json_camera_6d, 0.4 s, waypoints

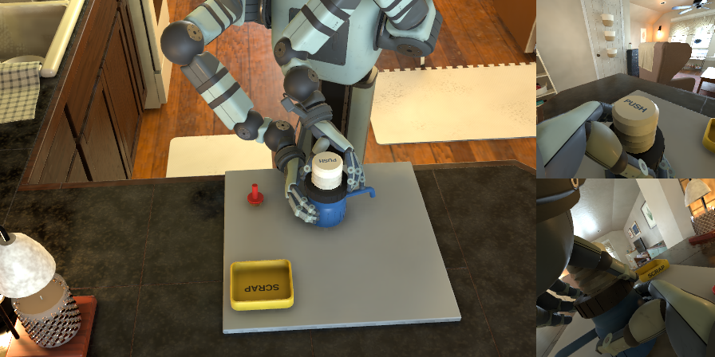R 115 41 1152, 81 49 -31, -57 57 -60, 73, tips 13 -3 105, 17 83 105, 3 82 107, -11 82 104. L 117 5 1117, -21 98 2, -94 -21 25, 77, tips 10 9 103, 19 -81 106, 2 -80 107, -11 -101 98. Base. Camera 1799, -3 -72 -69
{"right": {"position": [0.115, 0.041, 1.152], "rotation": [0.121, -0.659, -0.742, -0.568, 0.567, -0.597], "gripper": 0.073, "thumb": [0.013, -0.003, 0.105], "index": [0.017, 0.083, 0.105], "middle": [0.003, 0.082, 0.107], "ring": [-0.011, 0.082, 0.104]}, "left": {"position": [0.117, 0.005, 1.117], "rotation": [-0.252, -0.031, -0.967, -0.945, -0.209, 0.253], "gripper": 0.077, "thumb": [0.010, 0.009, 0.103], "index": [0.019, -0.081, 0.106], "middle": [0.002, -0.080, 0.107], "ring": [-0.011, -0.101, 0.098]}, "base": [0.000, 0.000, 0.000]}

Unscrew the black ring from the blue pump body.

{"right": {"position": [0.115, 0.042, 1.153], "rotation": [0.119, -0.656, -0.745, -0.569, 0.570, -0.593], "gripper": 0.058, "thumb": [0.012, 0.024, 0.106], "index": [0.015, 0.070, 0.106], "middle": [0.004, 0.067, 0.106], "ring": [-0.010, 0.077, 0.104]}, "left": {"position": [0.117, 0.008, 1.117], "rotation": [-0.252, -0.032, -0.967, -0.945, -0.206, 0.253], "gripper": 0.081, "thumb": [0.005, 0.028, 0.092], "index": [0.021, -0.101, 0.098], "middle": [0.002, -0.104, 0.103], "ring": [-0.011, -0.101, 0.098]}, "base": [0.000, 0.000, 0.000]}
